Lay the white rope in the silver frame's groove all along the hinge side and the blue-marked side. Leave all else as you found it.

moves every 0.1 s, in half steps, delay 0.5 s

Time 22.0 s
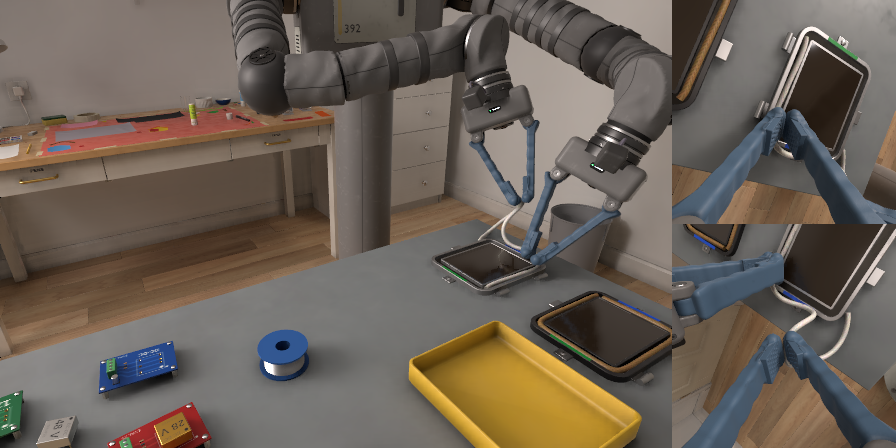C525 R572567408524588460414539534002e474521428 L568580385453588499435467569000e628518465

hold
R498502502 L506504501
R490510508500490502500
R480522518501480504500
R465536529502466509500
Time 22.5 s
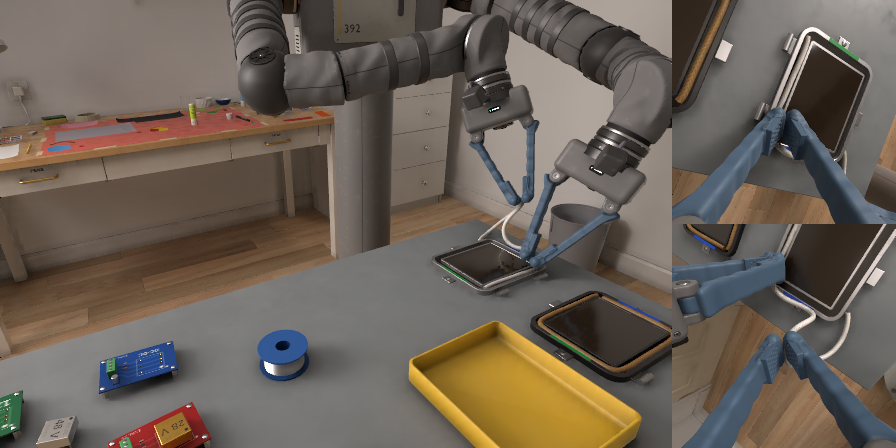C525 R572567408524588460414539534002e474521428 L567581385453588499436466569000e627518464

R455548537502458511500
R450552540501450513500
R451550538501446513500
R457540529501442513500
R463530520504438511500
R468522515504436511500
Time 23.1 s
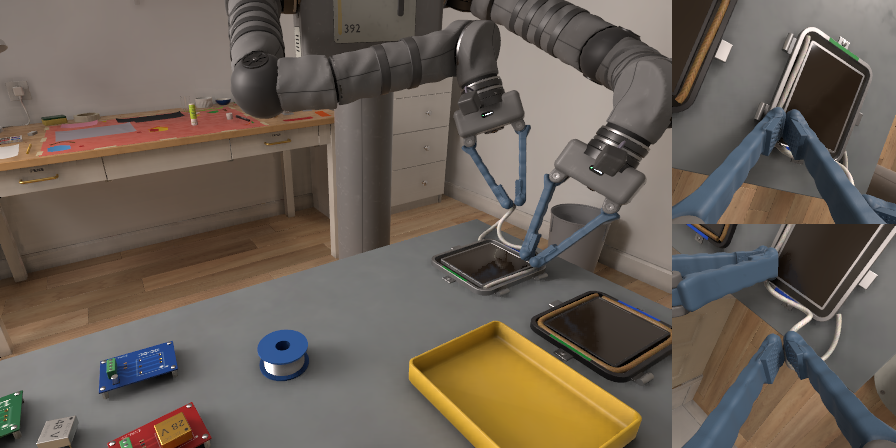C525 R569570410526589463411537526002e470523428 L567581385452588498436466569000e627518465

R469516510504436511500
R474512508502442511500
R478510507501450506500
R482506506499460504500
R487504505499468504500
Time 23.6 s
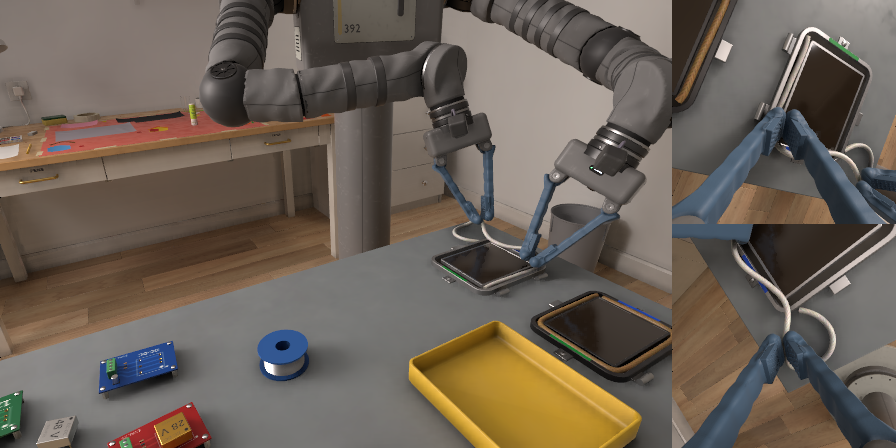C525 R560579417530591473405530494002e457526429 L567581385452588498436466569000e627519465

R493502505500480502500
hold
hold
hold
hold
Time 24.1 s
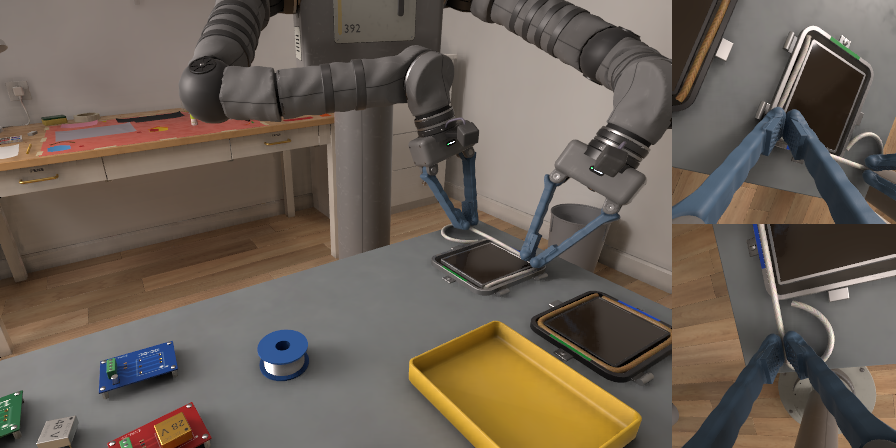C525 R555582419532594487414524456002e450524428 L568581385453588498436466569000e627519465

R500502502 L503500497
R502502500502502500500 L503498497
L502494498
L500490502
L495482511
L488480526
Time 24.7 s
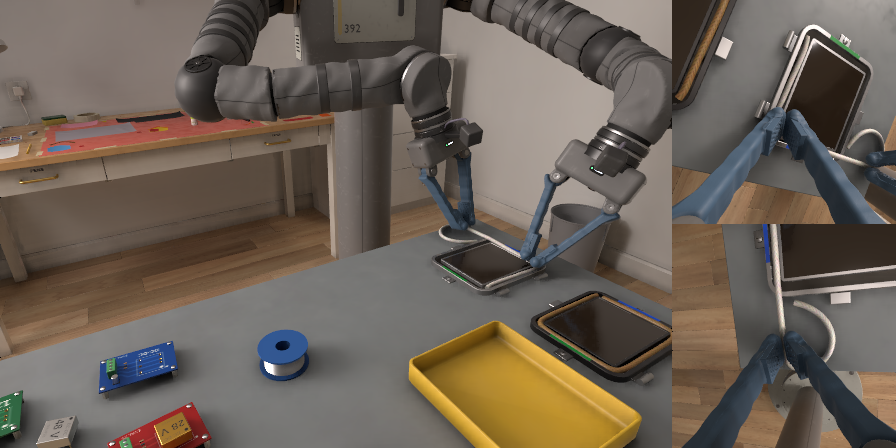C525 R554582419533594490419523446002e449524428 L568581386453588499436466569000e627518465

L477480550e526512528
L466486570
L462494578
L465502572
L474510554
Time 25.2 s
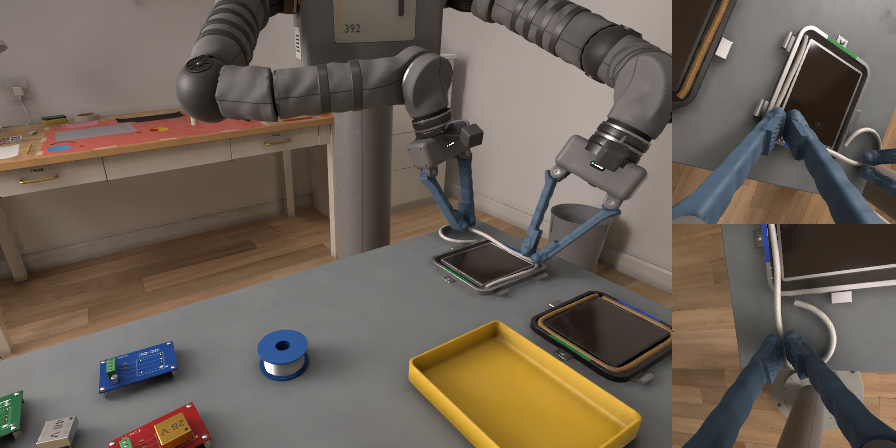C525 R554583419533594491419523447002e449524428 L568579386453588498435467569000e628518465

L482514535
L492516517
L496516507
L500516502
L500514500
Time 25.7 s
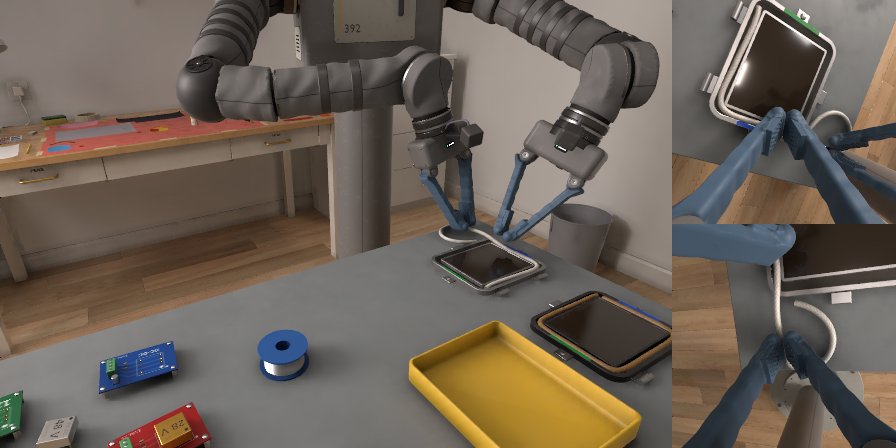C525 R554583419533594491419523447002e449524428 L562577398453588498435467569000e634521472

hold
hold
hold
R495496495502490502500
R488492489503478505500
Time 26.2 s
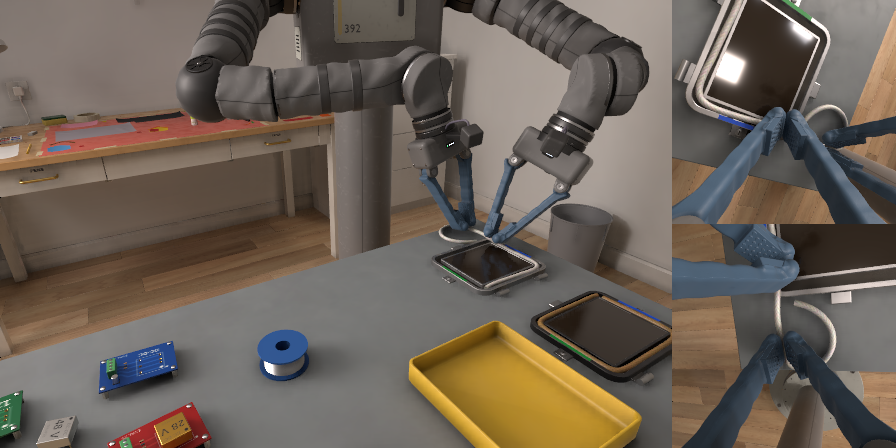C525 R554583419533594491419523447002e449524428 L560581403453588498435467569000e635523475

R480488479505462505500
R475486474507450506500
R474488470505440505500
R474490468501432506500
R477494464494424507500
R480500463490416508500
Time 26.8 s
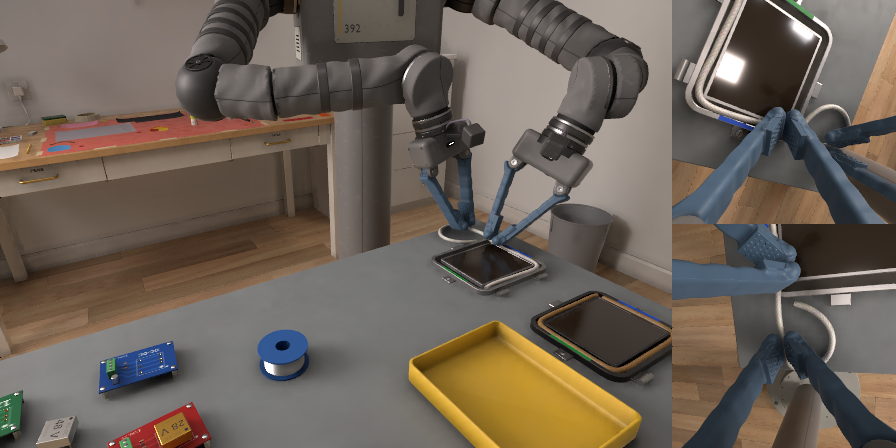C525 R553582419532594493421522443002e449523427 L560581403453588499435467569000e635524475

R484502462486412507500
R488504461484412509500
R492504461482414506500
R498506463481418504500
R502506464484424500500
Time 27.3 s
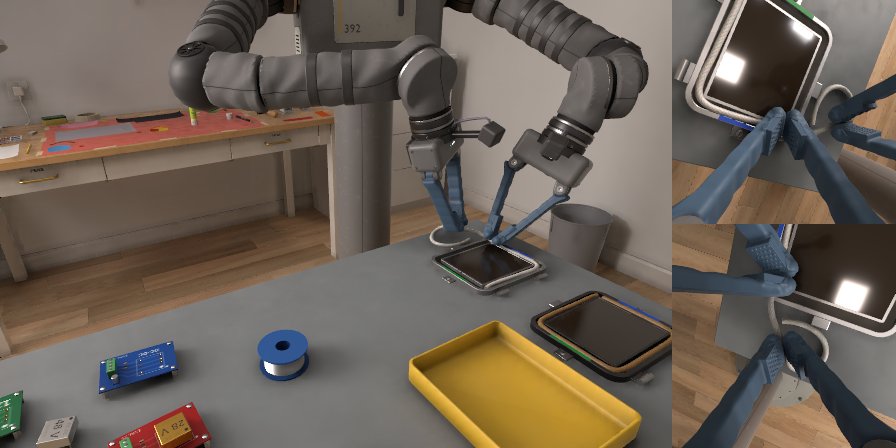C525 R548580413528596507450521416001e448518425 L560581403453588499435467569000e635524475

R505506468484430498500
R506506473486440497500
R505506479488452497500
R503504484492468498500
hold
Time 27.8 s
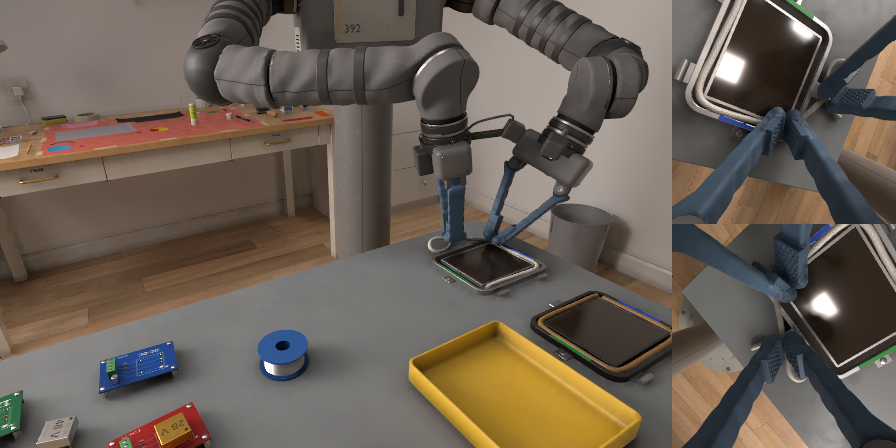C525 R546581405518598511503511401001e455516424 L560581403453588499435467569000e635524475

hold
hold
hold
hold
L500500500
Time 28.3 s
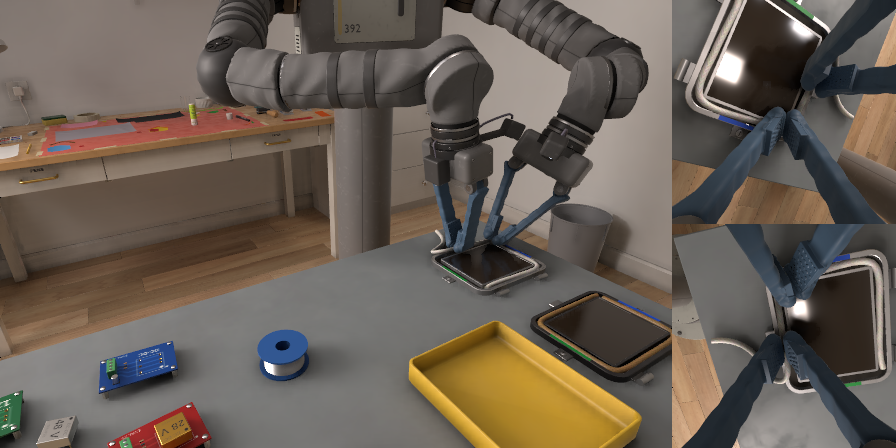C525 R547582399515599509548501412001e459517424 L560581403453588499435467569000e635524475

L500496500
L498490500
L496484501
L487482503499494504500
R500500500 L480484506500486510500
L475492509499482514500
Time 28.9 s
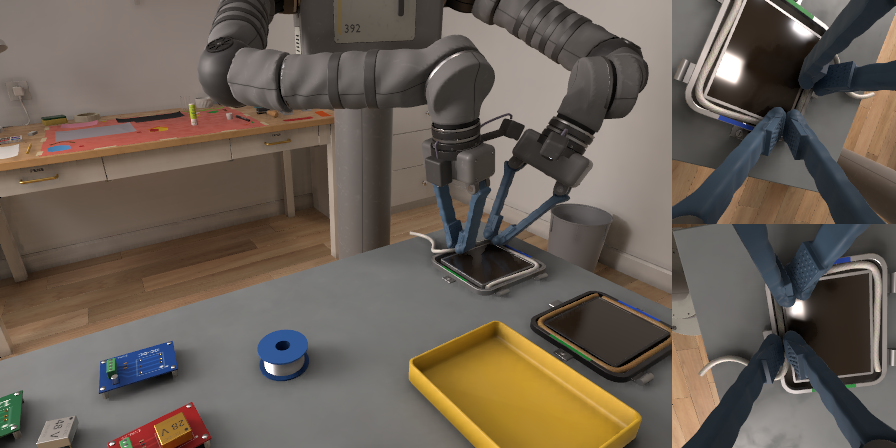C525 R547582399515599508550500413001e460517424 L560581403453588499435467569000e635524475

L478500507499480514500
L484510507500486510500
L493514503499492506500
L498516502
L500514500
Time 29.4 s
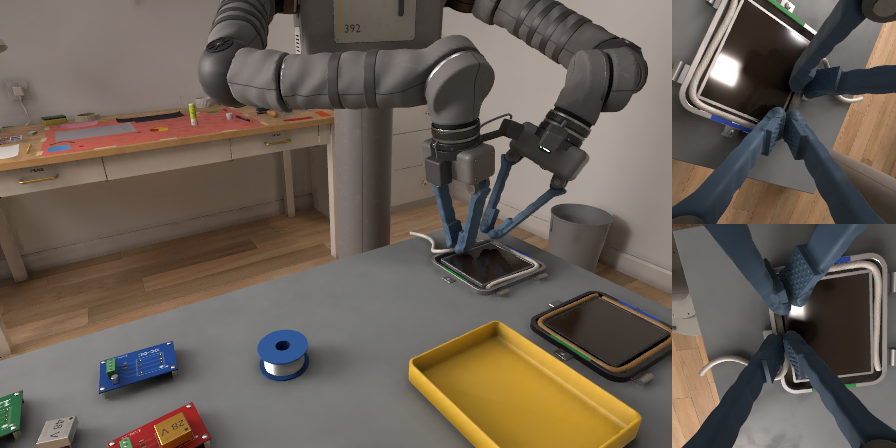C525 R547582399515599508550500413001e460517424 L558578403451587496433465566000e636524475

L500510500
hold
hold
R500500500500500498513
hold
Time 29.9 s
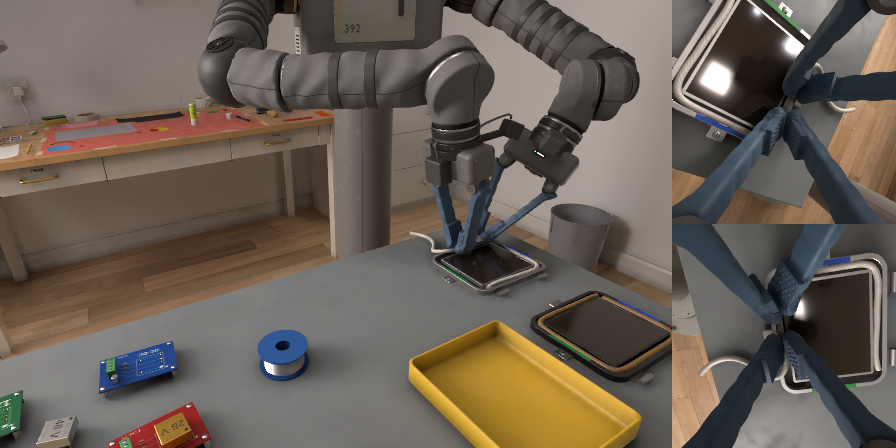C525 R547582399515599508550500413001e460517424 L555580404446584492431462561000e636528480

hold
hold
hold
R500498500
R500496500
R500492500
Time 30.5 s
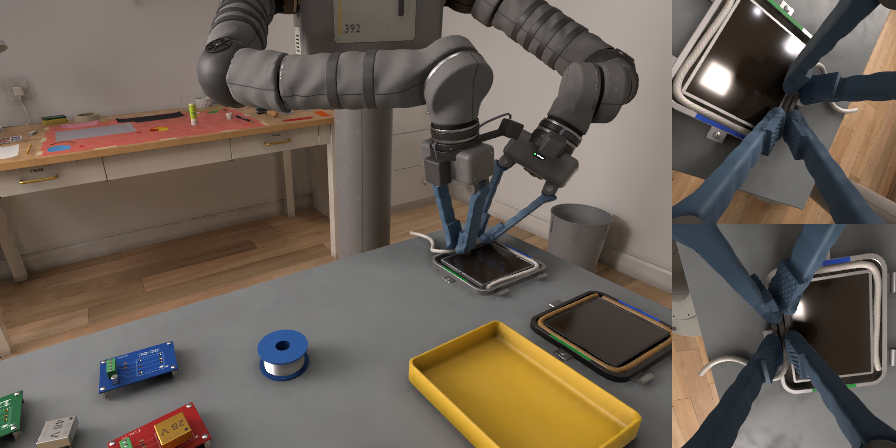C525 R547582399515598509550500413012e459517424 L555581404446584492431462561000e636529480

R498484498500500502506
R490460490
R479436477497500505540e493464486
R465418455493502513540
R460410440490502518540
R460412432489504522540
R463422436489504522540
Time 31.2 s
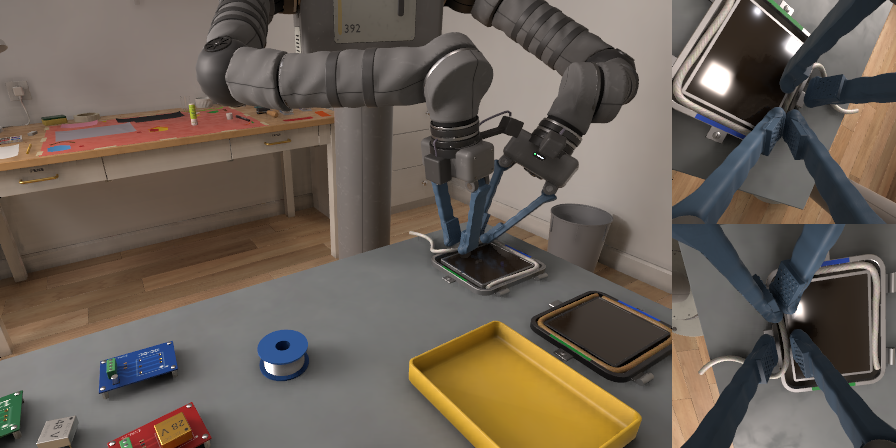C525 R547581399515598509550500413014e459517424 L555581404446584492431462561000e636529480

R475448457492502517540
R487472477496500509540
R495492493499500504540
R498498498500500500540
R500500500500500500530
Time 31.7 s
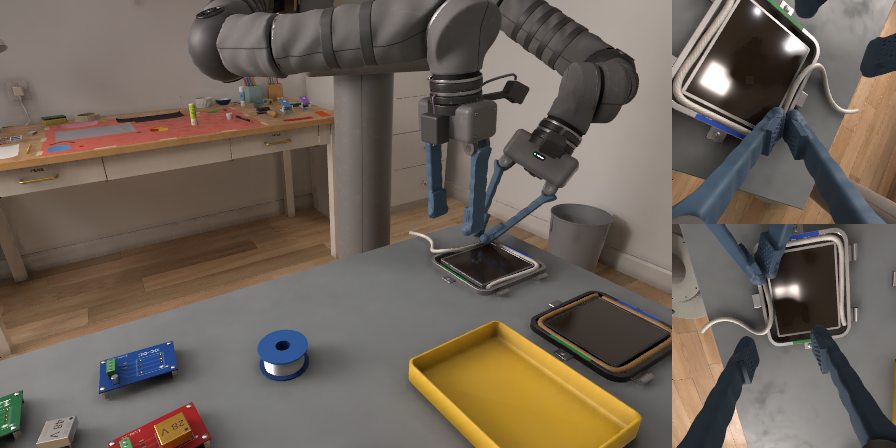C525 R540565390507600503549500413054e459505420 L555581404446584492431462561000e636529480

hold
hold
hold
hold
L500500500
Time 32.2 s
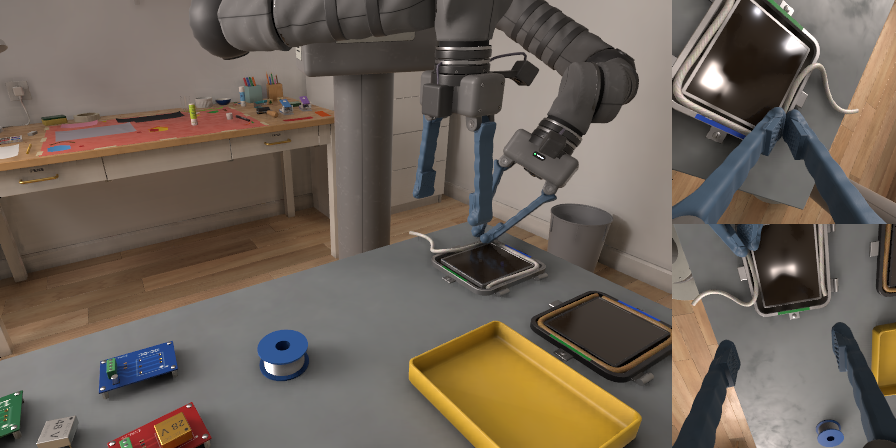C525 R537559385500600500548500412094e461499419 L555581404446584492431462561000e636529480

L500496500
L500490500
L500478500500500500540
L503454497497502497540
L510430492493508492540
L523410479481518483540
L536400469469528475540e521432472
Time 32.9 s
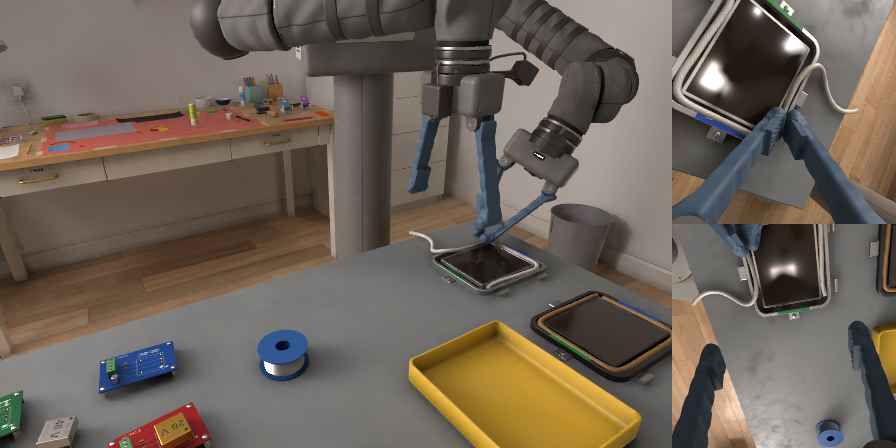C525 R537559385500600500548500412124e461499419 L555581404446584492431462561000e636529480

L543402463461530471540
L540412466462528475540
L528440476473520484540
L515470487486512491529
hold
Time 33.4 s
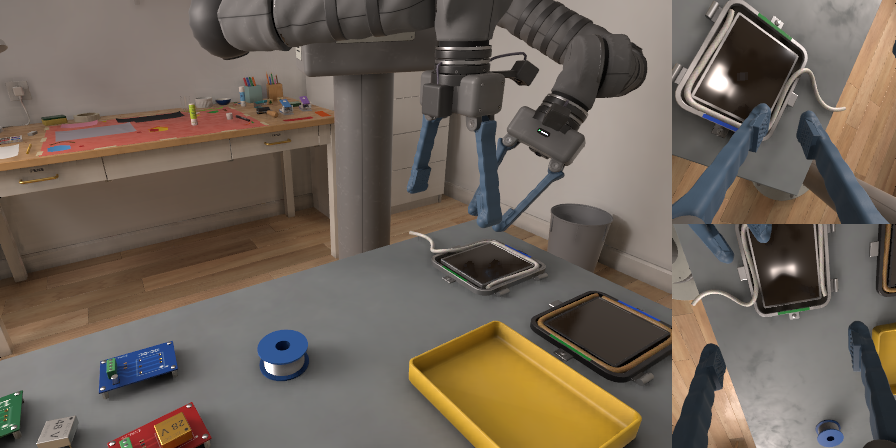C525 R537559385500600500548500412124e461499419 L556573403448585491431465563029e638523477

L500498498
hold
hold
hold
hold
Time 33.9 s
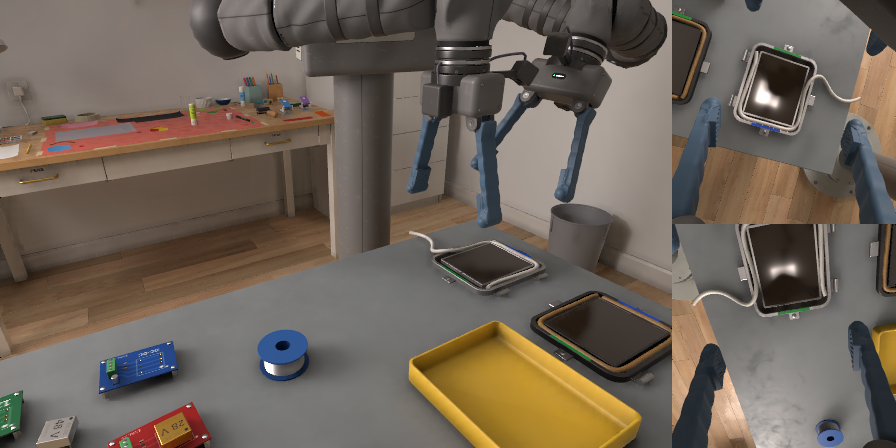C525 R537559385500600500548500412124e461499419 L564555397460589478441493581124e642512475

hold
hold
hold
hold
hold
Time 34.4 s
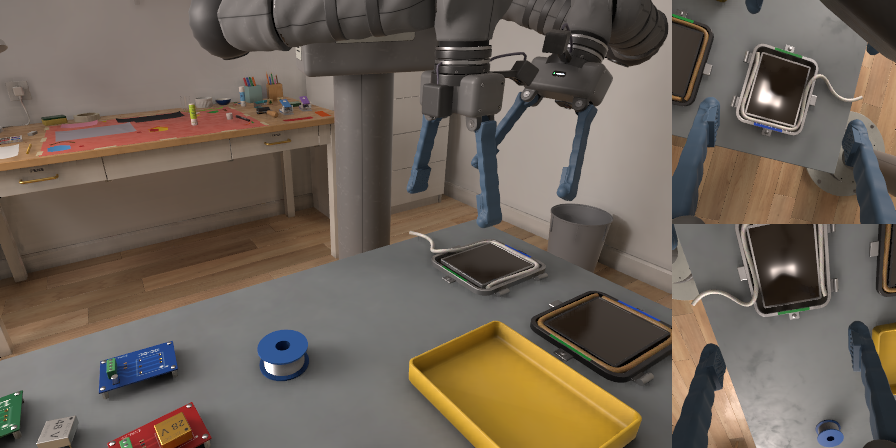C525 R537559385500600500548500412124e461499419 L564555397460589478442494581124e642512474

hold
hold
hold
hold
hold
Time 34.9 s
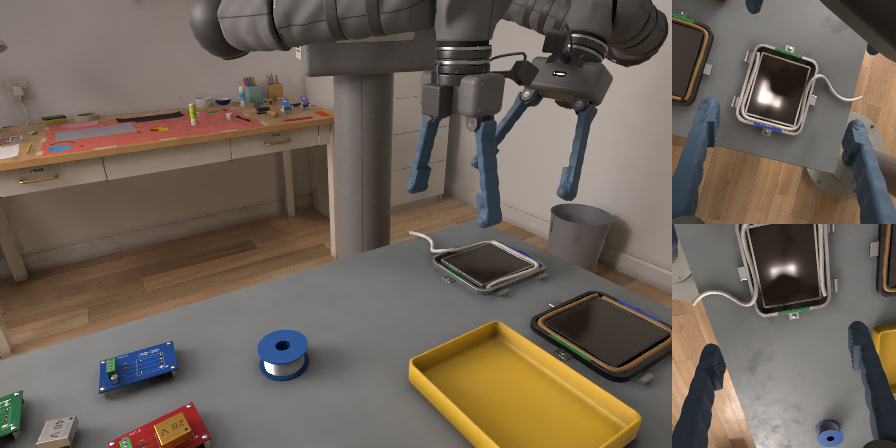C525 R537559385500600500548500412124e461499419 L564555397460589478442494581124e642512474

done
